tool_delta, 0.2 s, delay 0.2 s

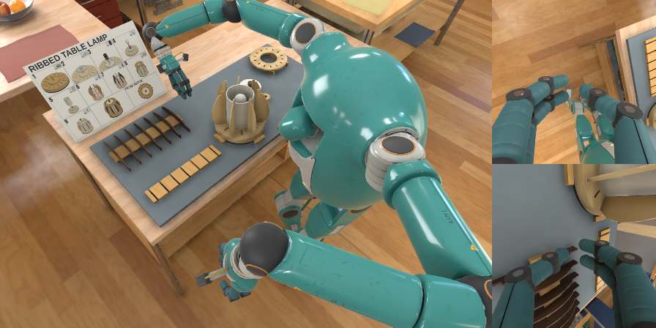R -211 831 921, 43 76 -49, 53 -65 -54, 13, tips 0 -16 146, 12 14 147, -12 15 146. L -22 659 200, -25 96 14, -35 -22 91, 13, tips 0 16 146, 12 -15 147, -12 -14 147. Base. Camera 953, 2 81 59, 100 -2 0

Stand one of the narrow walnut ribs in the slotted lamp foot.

R461490502503505412499t500500500i500500500m500500500 L500500500t500500500i500500500m500500500
